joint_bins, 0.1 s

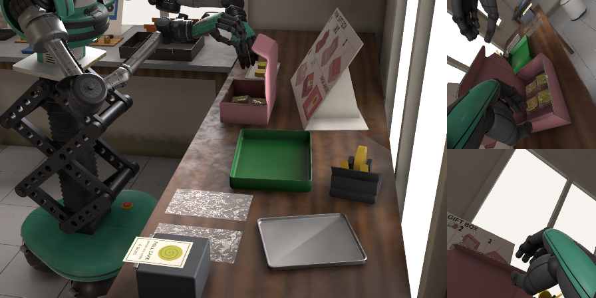R joints 47 24 -58 117 -35 -66 76, 577 12 1010, 82 16 -56, 57 -7 82, 23, tips 15 28 124, 21 66 125, 4 66 125, -13 67 122, -27 69 110. L joints 53 54 -46 99 90 -54 -47, 556 164 877, 25 -11 -96, -32 93 -19, 23, tips 15 -28 124, 21 -66 125, 4 -66 125, -12 -67 122, -28 -69 109. Torso joints 220. Base. Camera 967 -1565 1481, -24 85 -46, 97 26 -2

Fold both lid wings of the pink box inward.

129 132 138 131 151 127 123 62 128 128 128 128 128 128 128 128 128 128 128 128 128 128 128 126 132 131 131 127 133 144 61 128 128 128 128 128 128 128 128 128 128 128 128 128 128 128 128 128 128 128
